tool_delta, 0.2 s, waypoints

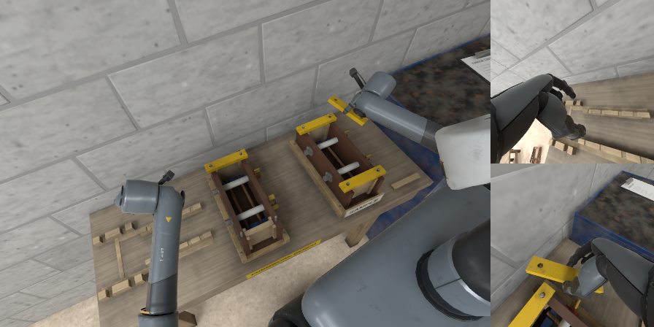R 323 761 752, -47 87 16, 75 29 59, 15, tips 16 23 123, 25 65 125, 6 45 64, -14 43 56. L -366 698 348, 0 100 1, 86 0 -52, 39, tips 17 -8 123, 27 -84 125, 6 -44 75, -13 -41 66. Base. Camera 931, -8 82 57, 100 10 0

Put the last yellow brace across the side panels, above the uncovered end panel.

R514451489508503485485t503517496i499483494m500500500r500500500 L500500500500500500500t500500500i500501500m500500499r500500500 B500500500
